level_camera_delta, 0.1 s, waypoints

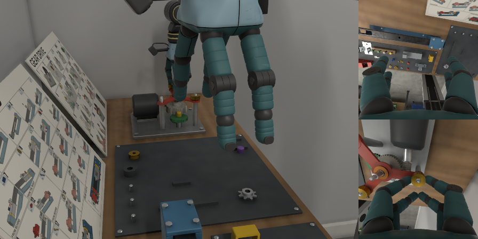R -9 329 1068, 0 100 0, -32 0 95, 22, tips 18 -19 131, 19 20 131, -19 7 127, -19 -8 127. L 36 130 338, 0 100 0, -31 0 95, 112, tips 19 66 131, 19 -66 131, -19 -66 131, -19 66 131. Base. Camera 1286, -1 39 92, 100 2 0

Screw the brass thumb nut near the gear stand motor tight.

R499500489500571500486t501505499i500491498m500502500r500498500 L500500500500500500500 B500500500
